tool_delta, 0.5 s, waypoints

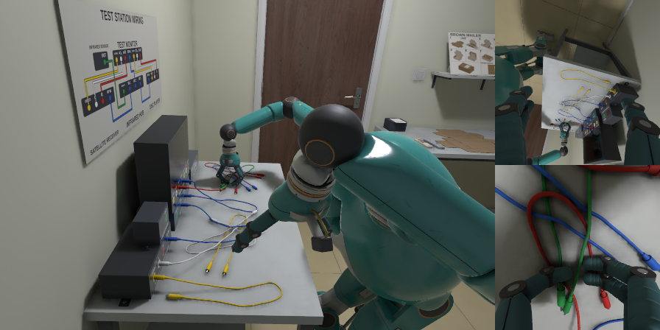R -49 611 1234, 7 99 -7, 96 -9 -28, 13, tips 0 -16 128, 12 15 130, -12 15 130. L 70 314 433, -12 90 41, -97 -1 -26, 126, tips 0 75 145, 12 -74 147, -12 -74 147. Base. Camera 613, 1 38 92, 100 -4 0

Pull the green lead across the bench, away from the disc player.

R501500505500500500501t500499502i500501501m500501501 L500500500 B500500500
